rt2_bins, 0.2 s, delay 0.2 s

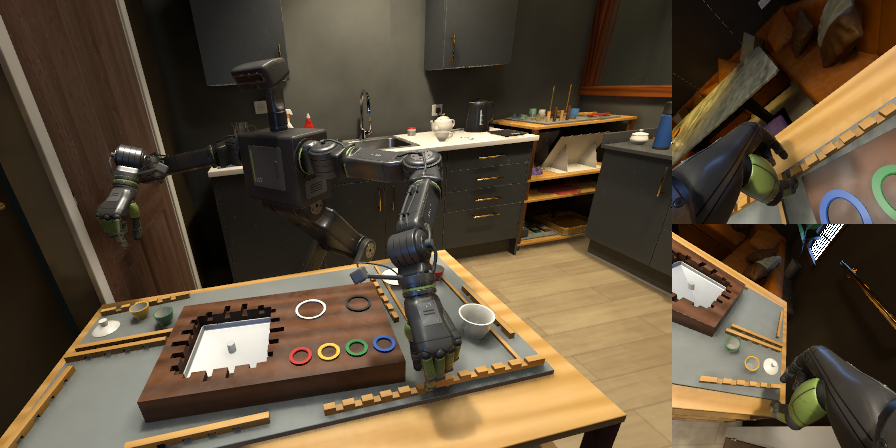R 538 -63 193, 0 0 -100, 87 50 0, 16, tips 15 25 124, 15 69 126, 6 43 74, -10 40 66, -21 39 60. L 398 706 55, 0 0 -100, -66 -75 0, 17, tips 15 -25 124, 15 -69 126, 6 -44 75, -10 -40 66, -21 -39 60. Base. Camera 815 878 536, -71 -59 -39, -61 79 -7

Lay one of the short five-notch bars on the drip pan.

0 128 128 128 128 128 128 212 128 128 128 128 128 128 128 128 128 128 128 128 128 128 128 128 128 128 128 128 128 211 128 128 128 128 128 128 128 128 128 128 128 128 128 128 128 128 128 128
